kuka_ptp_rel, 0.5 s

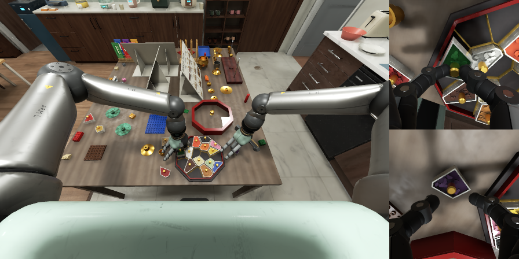R joints 94 45 -122 111 -61 -6 31, 452 -238 74, -1 2 -100, -53 85 2, 36, tips 0 -28 145, 23 102 129, 0 26 146, -23 100 132. L joints 91 20 -114 109 -68 -7 -69, 427 76 86, -1 2 -100, 39 -92 -2, 9, tips 0 14 145, 23 -87 141, 0 -12 146, -23 -89 140. Torso joints 786. Base. Head 0 56. Camera 127 -1 720, 56 0 -83, 0 -100 0

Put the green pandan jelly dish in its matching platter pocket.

R: GRIP(37.1)
L: PTP_REL {A1 -2.25, A2 -0.75, A3 -1.22, A4 -2.76, A5 1.57, A6 -0.99, A7 -2.44}
L: GRIP(0.0)
